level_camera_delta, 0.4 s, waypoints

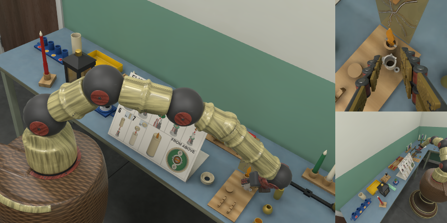R 434 1131 907, -4 83 55, 100 0 7, 35. Base. Camera 1183, 6 66 75, 100 -9 0

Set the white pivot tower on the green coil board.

R500500500500500500483 B500500500
